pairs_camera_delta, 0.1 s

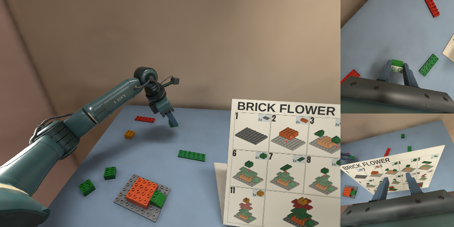R 378 -8 235, 4 38 92, 100 4 -6, 46. L 11 26 629, 43 69 58, 30 50 -81, 30. Base. Head 24 31. Camera 428, 0 -85 -52

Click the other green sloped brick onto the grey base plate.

R: position x=+0 y=+0 z=+0 | L: position x=+7 y=-3 z=+1 rotation rx=+0.0 ry=-7.7 rz=-4.7 grip=-30
